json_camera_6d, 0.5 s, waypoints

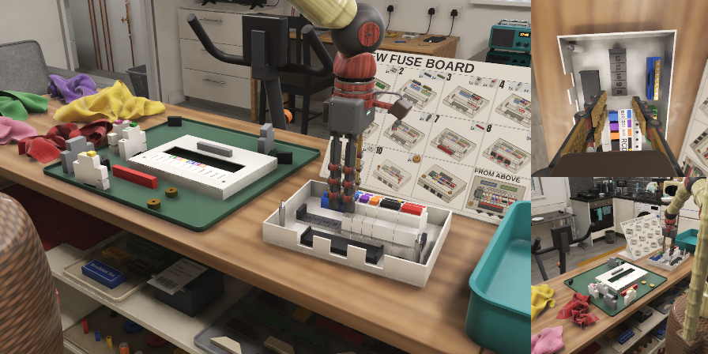R 144 28 897, 1 91 41, 48 -37 80, 44. Base. Camera 480, 0 -91 -42
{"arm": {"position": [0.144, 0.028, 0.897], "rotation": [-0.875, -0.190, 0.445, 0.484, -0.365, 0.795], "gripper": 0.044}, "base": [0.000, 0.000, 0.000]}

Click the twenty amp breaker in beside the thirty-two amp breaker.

{"arm": {"position": [0.144, 0.032, 0.899], "rotation": [-0.880, -0.196, 0.433, 0.475, -0.366, 0.800], "gripper": 0.030}, "base": [0.000, 0.000, 0.000]}
